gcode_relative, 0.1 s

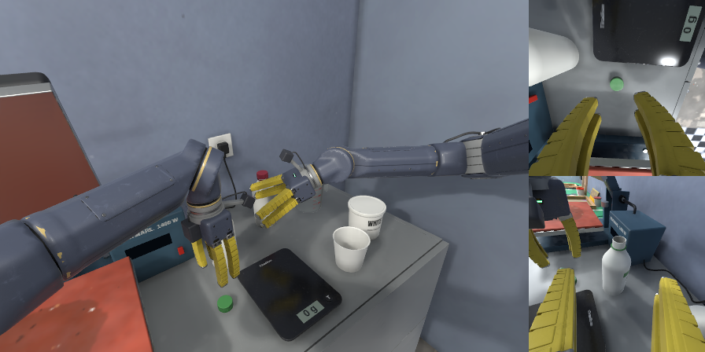R 591 -261 169, 62 68 -39, 74 -68 0, 110. L 552 -85 120, 0 0 -100, -99 13 0, 53. Camera 198 149 532, 59 -68 -44, -78 -62 -7

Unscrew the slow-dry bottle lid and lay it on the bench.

M2
